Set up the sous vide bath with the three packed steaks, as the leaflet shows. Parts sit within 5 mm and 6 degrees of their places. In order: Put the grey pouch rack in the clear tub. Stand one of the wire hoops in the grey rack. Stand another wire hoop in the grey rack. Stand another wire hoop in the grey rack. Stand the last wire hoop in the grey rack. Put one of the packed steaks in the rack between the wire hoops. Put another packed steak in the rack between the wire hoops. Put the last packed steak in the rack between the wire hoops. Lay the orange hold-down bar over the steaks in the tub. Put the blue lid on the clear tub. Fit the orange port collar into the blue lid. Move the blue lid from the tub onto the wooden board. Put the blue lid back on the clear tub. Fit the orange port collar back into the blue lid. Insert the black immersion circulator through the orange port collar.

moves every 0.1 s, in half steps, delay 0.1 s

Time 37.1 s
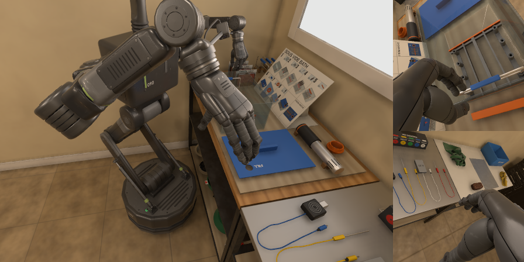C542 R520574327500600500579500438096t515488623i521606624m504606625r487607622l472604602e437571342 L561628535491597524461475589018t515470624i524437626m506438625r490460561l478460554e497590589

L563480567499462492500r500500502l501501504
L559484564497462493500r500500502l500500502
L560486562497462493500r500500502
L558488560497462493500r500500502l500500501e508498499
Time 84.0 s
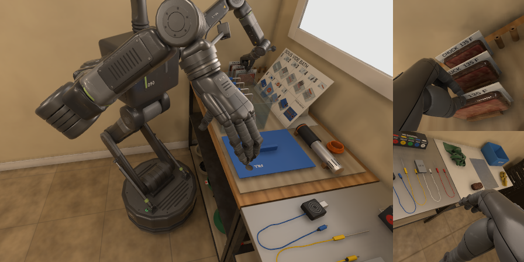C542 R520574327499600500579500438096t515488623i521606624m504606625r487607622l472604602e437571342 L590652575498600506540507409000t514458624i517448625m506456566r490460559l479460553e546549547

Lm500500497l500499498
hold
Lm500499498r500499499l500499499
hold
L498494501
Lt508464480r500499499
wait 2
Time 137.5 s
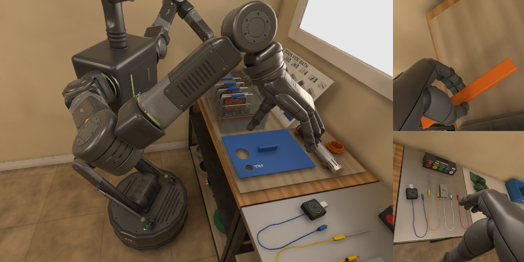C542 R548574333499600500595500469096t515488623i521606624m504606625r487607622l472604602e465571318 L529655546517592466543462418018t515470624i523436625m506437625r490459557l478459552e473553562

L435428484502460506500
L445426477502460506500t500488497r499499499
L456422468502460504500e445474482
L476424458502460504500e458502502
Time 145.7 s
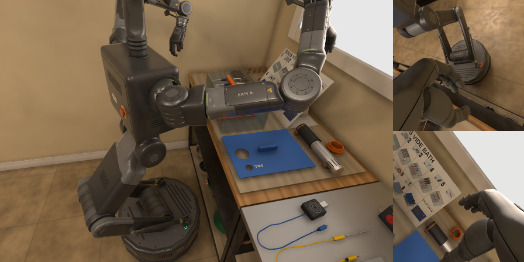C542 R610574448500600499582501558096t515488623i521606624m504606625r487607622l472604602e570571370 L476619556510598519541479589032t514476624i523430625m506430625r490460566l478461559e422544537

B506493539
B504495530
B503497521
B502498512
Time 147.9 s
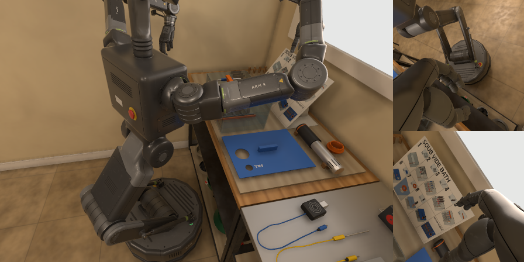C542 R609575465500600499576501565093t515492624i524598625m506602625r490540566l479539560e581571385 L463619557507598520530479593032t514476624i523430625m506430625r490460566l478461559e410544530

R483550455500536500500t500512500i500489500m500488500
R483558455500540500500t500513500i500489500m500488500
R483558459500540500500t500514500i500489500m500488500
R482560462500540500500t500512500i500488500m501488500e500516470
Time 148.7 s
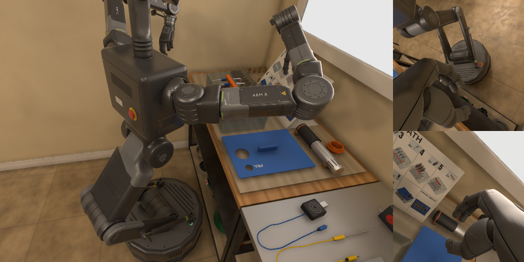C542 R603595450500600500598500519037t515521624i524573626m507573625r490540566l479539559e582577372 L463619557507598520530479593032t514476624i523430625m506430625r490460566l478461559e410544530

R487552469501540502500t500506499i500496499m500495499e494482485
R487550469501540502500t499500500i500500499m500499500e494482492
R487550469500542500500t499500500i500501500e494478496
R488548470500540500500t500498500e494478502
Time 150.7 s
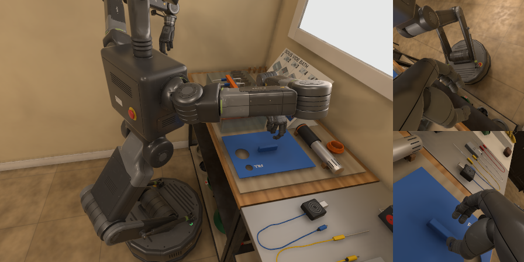C542 R590652419500600500533500406032t515523624i524571625m506570625r490540566l479539559e582578371 L463619557507598520530479593032t514476624i523430625m506430625r490460566l478461559e410544530

R494530485500514500500
R497514493500506500500
hold
hold
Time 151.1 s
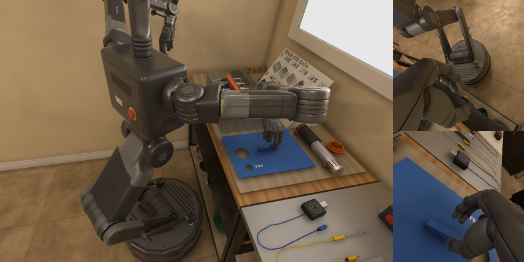C542 R589660416500600500521500402032t515523624i524571625m506570625r490540566l479539559e582581371 L463619557507598520530479593032t514476624i523430625m506430625r490460566l478461559e410544530

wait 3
R497496499
hold
R499496498
hold
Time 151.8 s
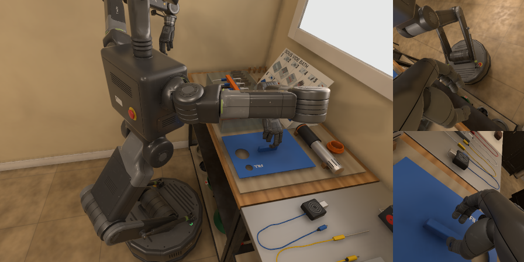C542 R589660416500600500521500402032t515523624i524571625m506570625r490540566l479539559e582581371 L463619557507598520530479593032t514476624i523430625m506430625r490460566l478461559e410544530

hold
hold
R498520501501500502500
R498540501
R498552501
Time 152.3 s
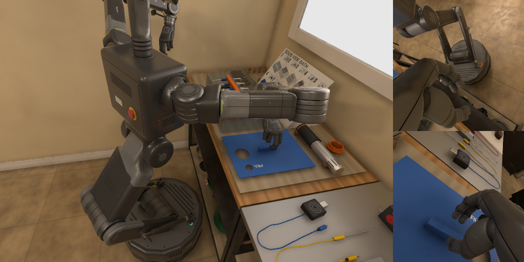C542 R589662416500600500521500402032t515523624i524571625m506570625r490540566l479539559e582582371 L463619557507598520530479593032t514476624i523430625m506430625r490460566l478461559e410544530

R499546498
R499528498
R499510498502500499500
hold
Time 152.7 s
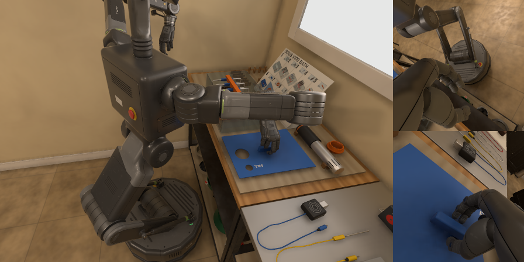C542 R589670416499600500521500402032t515523624i524571625m506570625r490540566l479539559e583586374 L463619557507598520530479593032t514476624i523430625m506430625r490460566l478461559e410544530

hold
Rt500502500i500497500m500497500
Rt500504500i500495500m500495500
Ri500495500m500495500
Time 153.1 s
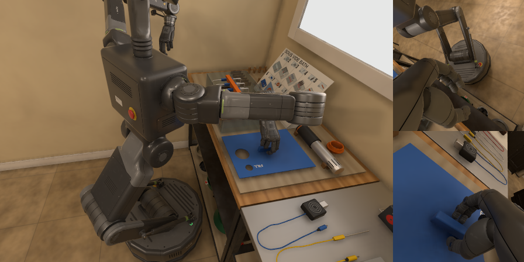C542 R589670416500600500521501402030t515524624i524569625m506569625r490540566l479539559e583586374 L463619557507598520530479593032t514476624i523430625m506430625r490460566l478461559e410544530

Rt500504500i500495500m500495500
Rt500503500i500495500m500495500
Rt500503501i500495500m500495500
Rt500503501i500494500m500495500
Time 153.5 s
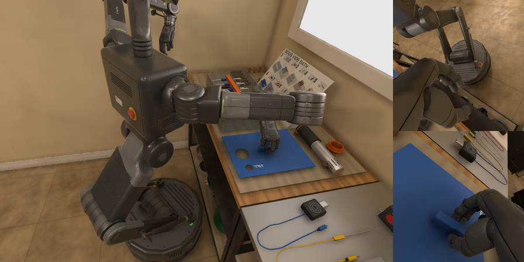C542 R589670416500600500521501402019t515528624i524563626m506562625r490540566l479539559e583586374 L463619557507598520530479593032t514476624i523430625m506430625r490460566l478461559e410544530

Rt500504500i500494500m500495500
Rt500506500i500494500m500500499
Rt500505499i499498499m500498499
Rt501513496i499495497m499495497r500500498l500501498
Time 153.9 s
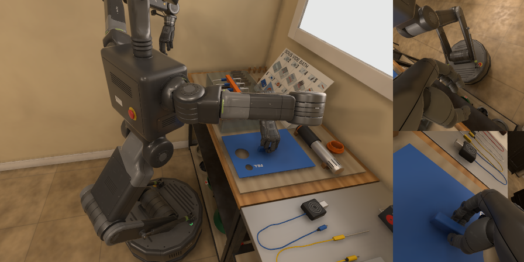C542 R589670416500600500521500402013t515530625i524558626m507559625r490540566l479539559e583586373 L463619557507598520530479593032t514476624i523430625m506430625r490460566l478461559e410544530

Rt502519493i498491496m499491496r500500497l501500497
Rt502521492i498489496m499490496l501500497
Rr500500497l501500497
R497494499t502520493r500500497
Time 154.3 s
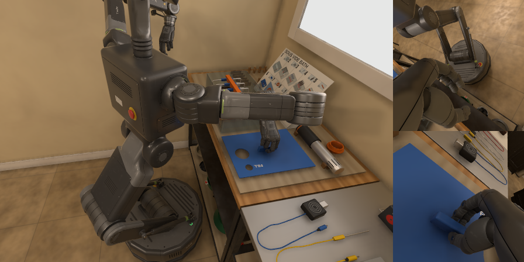C542 R589670416500600500521500402011t515532624i524558625m506558625r490540563l479539557e583586374 L463619557507598520530479593032t514476624i523430625m506430625r490460566l478461559e410544530

R497476499l500500498
R499452498r500501497l500500498
R499420498
R499396498r500501497l500501498e491454478 Le500500500
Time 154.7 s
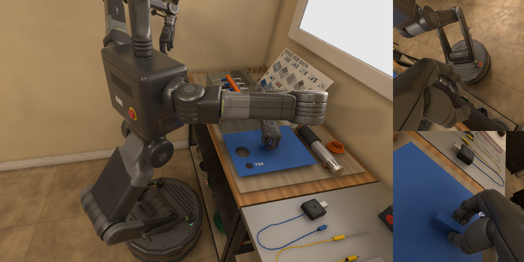C542 R589664416500600500521500402011t515532624i524558625m506558625r490540559l479539554e583584372 L463619557507598520530479593032t514476624i523430625m506430625r490460566l478461559e410544530

R498382501e489446479
R500378500e486440482
R497380499r500501499l500501499e484438487
R496384502500498500500e480430493
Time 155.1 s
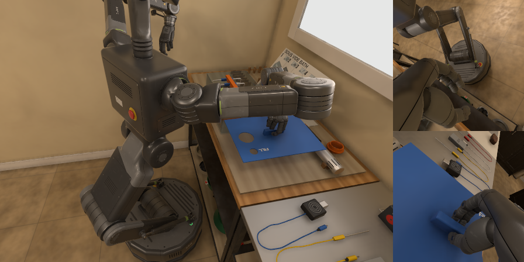C542 R589641416500600501521501402011t515532624i524558625m506558625r490541557l478540552e580574368 L463619557507598520530479593032t514476624i523430625m506430625r490460566l478461559e410544530

R491402519500488500500e481432512
R484422539500476500500r500501499l500501499e483438531
R476440558498466501500e481436549
R470452569500462500500e483446557
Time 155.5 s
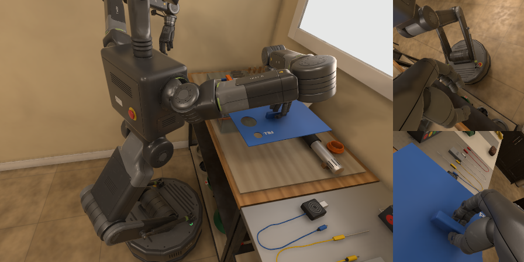C542 R587623421500600501531501405011t515532624i524558625m506558625r490542556l478541551e577561369 L463619557507598520530479593032t514476624i523430625m506430625r490460566l478461559e410544530

R470462573500460500500e483456559
R471466571500460500500e479456559
R472470568500458500500e477460555
R471474566502460499500e481470549
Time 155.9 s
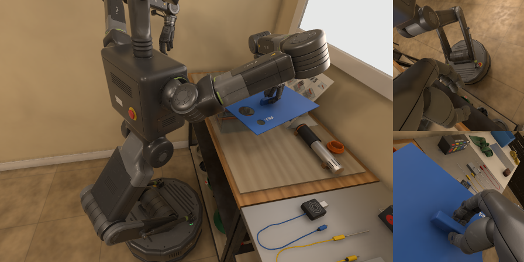C542 R581617436499600500556500417011t515532624i524558625m506558625r490542556l478542551e573551381 L463619557507598520530479593032t514476624i523430625m506430625r490460566l478461559e410544530

R471478566502460499500e486482545
R472480564500460500500e487486542
R474482563500458500500e488490540
R474484563503460501500e488490538
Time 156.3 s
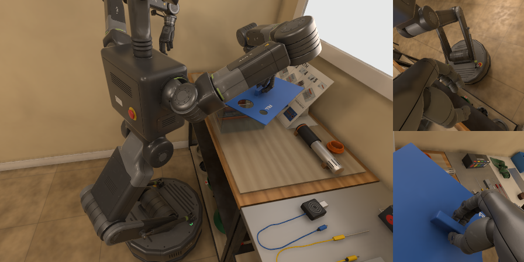C542 R575613450500600499577500437011t515532624i524558625m506558625r490542556l478542551e570546391 L463619557507598520530479593032t514476624i523430625m506430625r490460566l478461559e410544530

R472486564503460501500
R472488564500460500500
R473488565502458499500
R471492566502460499500
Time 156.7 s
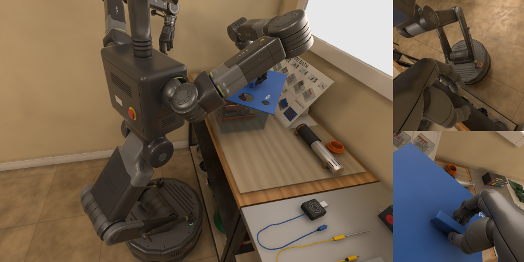C542 R570611463500600499592500461011t515532624i524558625m506558625r490542556l478542551e567545399 L463619557507598520530479593032t514476624i523430625m506430625r490460566l478461559e410544530

R471496566502460499500
R472500568500460500500
R471506571500460500500
R471514571503460501500t501520493m500490495r499501500
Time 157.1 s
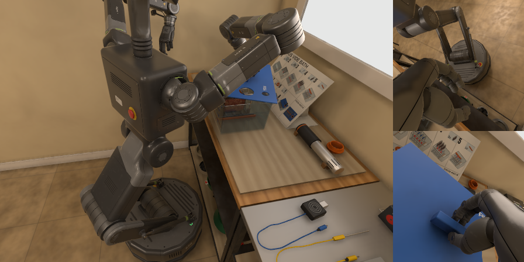C542 R564611478500600499599500488011t515532624i524558625m506558625r490542556l478542551e565545407 L463619557507598520530479593032t514476624i523430625m506430625r490460566l478461559e410544530

R472530568503460501500
R476542558502464499500
R485546537500472500500
R494536516502480499500
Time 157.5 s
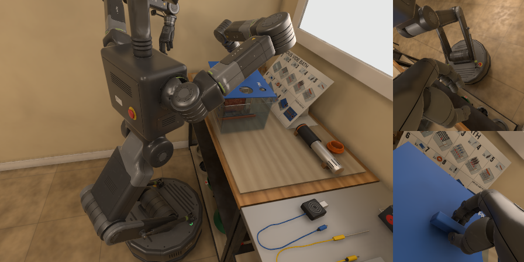C542 R559618491500600499599500515011t515532624i524558625m507558625r490543556l478542551e564550416 L463619557507598520530479593032t514476624i523430625m506430625r490460566l478461559e410544530

R498520501
R498506496
hold
hold
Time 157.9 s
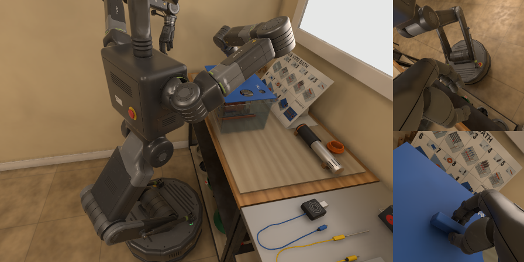C542 R559623492500600500598500521011t515532624i524558625m507558625r489543556l478542551e565553417 L463619557507598520530479593032t514476624i523430625m506430625r490460566l478461559e410544530

hold
hold
hold
R500494494
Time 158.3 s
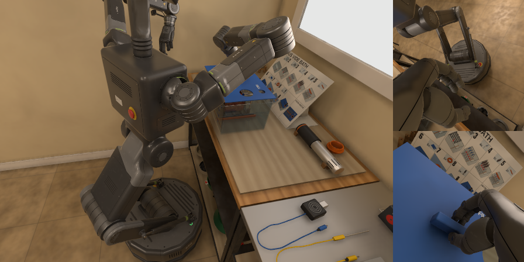C542 R559623493500600500598500521011t515532624i524558625m507558625r489543556l478542551e565553417 L463619557507598520530479593032t514476624i523430625m506430625r490460566l478461559e410544530

hold
R500494496
hold
hold
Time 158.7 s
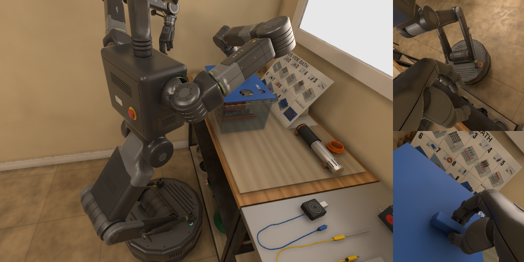C542 R559623492500600500598500521011t515532624i524558625m507558625r489543556l478542551e565553417 L463619557507598520530479593032t514476624i523430625m506430625r490460566l478461559e410544530

R502504499497502499500
R504510500497504497500
R504516500497506497500
R502516499498504496500
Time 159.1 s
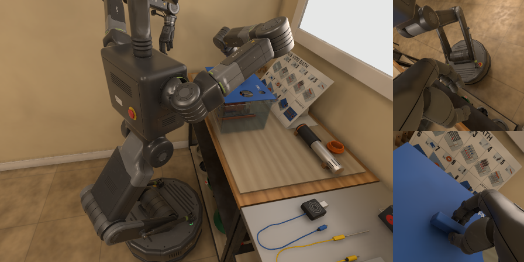C542 R559625493501600498598499519011t515532624i524558625m507558625r489543556l478542551e565553418 L463619557507598520530479593032t514476624i523430625m506430625r490460566l478461559e410544530

R501516497499502498500
R501514497
R501512497
R499510498
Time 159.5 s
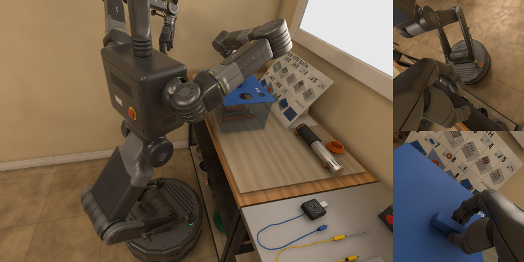C542 R560629493502600497598498517011t515532624i524558625m507558625r489543556l478542551e564555420 L463619557507598520530479593032t514476624i523430625m506430625r490460566l478461559e410544530

R498506496
Rt503520493m499489494
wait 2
R501496497t501510497i499495498m499495497
R499490498t499500500i499500500m500500501
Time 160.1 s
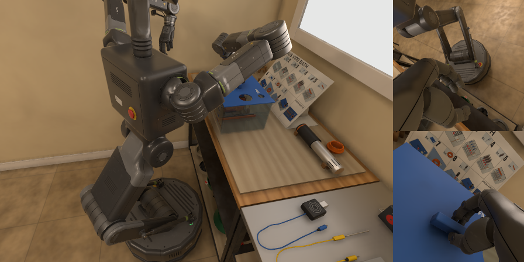C542 R559630493502600498598498518011t515532624i524558625m507558625r489543556l478542551e565556421 L463619557507598520530479593032t514476624i523430625m506430625r490460566l478461559e410544530

R499476498t500499500i500501500m500501500
R501460497t500499500i500502500m500502500
R508448492t500499500i500502500
R519448483t500498500i500503500m500503500
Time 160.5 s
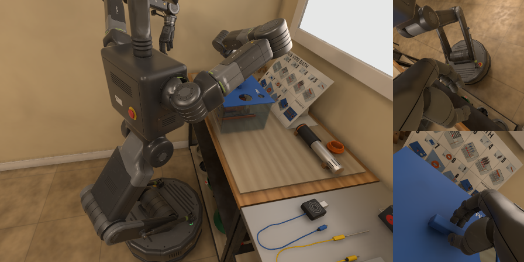C542 R560626493502600498598498517015t515530625i524559625m507560625r489543556l478542551e564554420 L463619557507598520530479593032t514476624i523430625m506430625r490460566l478461559e410544530

R547460467500502500500t500493500i500509500m500509500r500498503l501499503
R571480453t500488500i500514500m500514500r500499503l500499503
R590494441500504500500t500484500i500518500m500517500r500498507l501498506
R595504437t501483500i500518500m500518500l500499503
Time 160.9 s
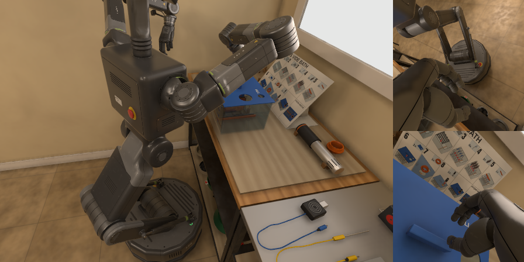C542 R568619488502600498599498517029t514524625i524568625m507568625r490542558l478541553e567552411 L463619557507598520530479593032t514476624i523430625m506430625r490460566l478461559e410544530

R597510436500502500500t501484500i500517500m499517500r500500504l500500503
R595514437501502502500r500500502l500500502
R595516437500504500500r500500502
R598518438502504499500
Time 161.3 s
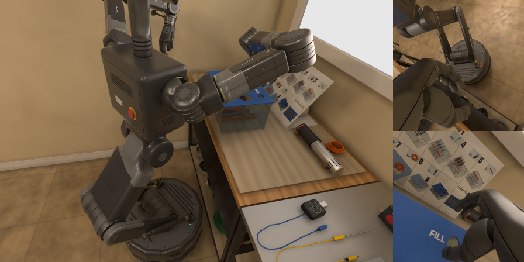C542 R587621476501600498599499515069t515505625i524589626m506589625r490541564l478540557e574556396 L463619557507598520530479593032t514476624i523430625m506430625r490460566l478461559e410544530

R596522438502504499500l501500501e515524437
R595522437502504499500r500499501e511522443
R595522437500504500500t500501500
R593524437500504500500l500499501
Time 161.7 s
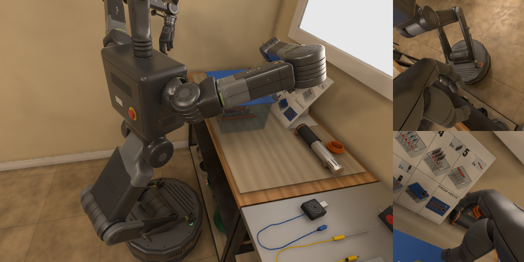C542 R607625464501600498599499512073t515503625i524590626m506591625r490541565l478540559e578561383 L463619557507598520530479593032t514476624i523430625m506430625r490460566l478461559e410544530

R593528437500504500500
R594530439502504499500
R594532439502504499500
R592532440502504499500
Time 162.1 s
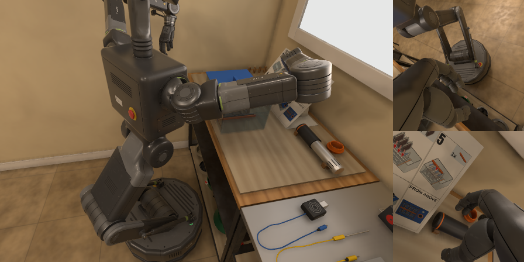C542 R626631451500600498600500510072t515503625i524590626m506591625r490540566l478539560e580567374 L463619557507598520530479593032t514476624i523430625m506430625r490460566l478461559e410544530

R592534440
R590536441502504499500e507542486
R588540442
R588546442500504500500
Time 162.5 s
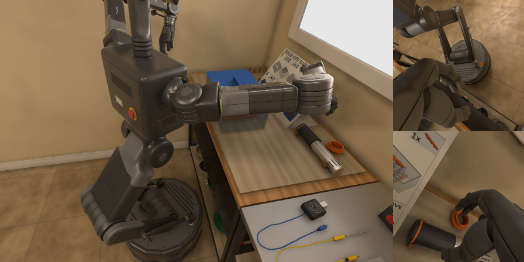C542 R645638440500600499600500507072t515503625i524590626m506591625r490540566l478539560e581574371 L463619557507598520530479593032t514476624i523430625m506430625r490460566l478461559e410544530

R584548446
R582554448502504499500
R572560455
R560564462
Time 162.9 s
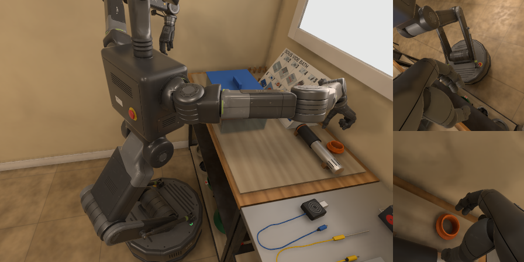C542 R663649429499600499600501505072t515503625i524590626m506591625r490540566l478539560e583583374 L463619557507598520530479593032t514476624i523430625m506430625r490460566l478461559e410544530

R539558475501502497500
R519544488
R505522496
hold
